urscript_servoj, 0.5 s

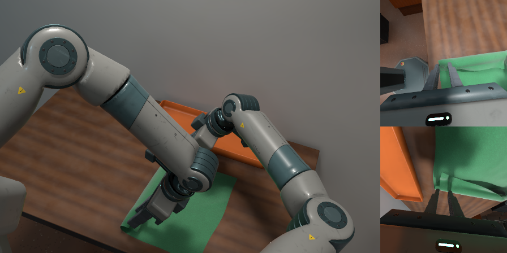R joints 81 30 -77 78 -77 70 -43, 720 -55 57, 3 57 -82, -100 6 0, 28. L joints 123 -18 -128 94 125 -77 173, 482 -44 57, 3 50 -86, 100 -6 0, 28. Torso joints 580. Camera -109 -301 909, 73 19 -66, 32 -94 8
servoj([1.4090, 0.5166, -1.3441, 1.3594, -1.3401, 1.2153, -0.7437]) # right
rq_move(200) # right
servoj([2.1469, -0.3068, -2.2331, 1.6395, 2.1845, -1.3433, 3.0132]) # left
rq_move(200) # left
set_torso([0.580])

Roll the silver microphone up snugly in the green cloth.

servoj([1.3464, 0.6199, -1.2663, 1.5644, -1.2511, 1.0598, -0.6781]) # right
servoj([2.2582, -0.0935, -2.1841, 1.7919, 2.1755, -1.3030, 2.9586]) # left
